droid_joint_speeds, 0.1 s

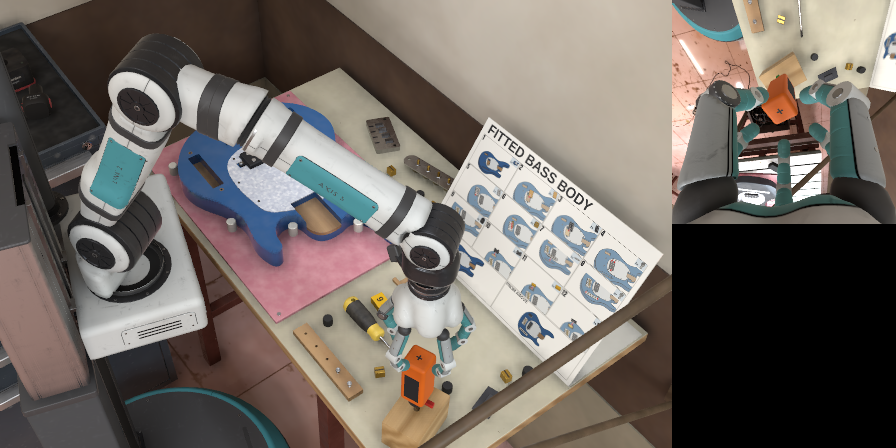R joints 40 17 101 0 62 8, 458 -331 246, 1 0 -100, 67 -74 1, 68, tips 0 -42 147, 40 -13 146, 25 34 147, -25 34 146, -40 -13 146. Torso joints 665. Base. Camera 107 -1004 1354, 21 64 -74, 94 -33 -2

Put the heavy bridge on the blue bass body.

[-0.30, -0.31, 0.07, 0.00, 0.24, 0.13, 0.57, 0.000, 0.000, 0.000, 0.000, 0.000, 0.000, 0.000, 0.000, 0.000, 0.000, 0.000, 0.000, 0.000, 0.000, 0.000, 0.000, 0.000, 0.000, 0.00]
